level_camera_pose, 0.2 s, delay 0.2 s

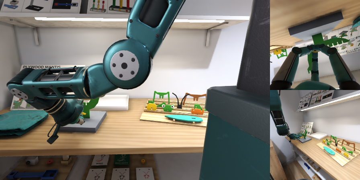R -231 226 501, -6 49 87, -68 -66 33, 2, tips 0 -7 152, 6 3 152, -13 7 151. Base. Camera 1073, 0 24 97, 100 0 0
R442556375494549587432434533002t500500500i500500500m500500500 B500500500

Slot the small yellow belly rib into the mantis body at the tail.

R434552380499557582456426551000t500511494i486492491m514493492
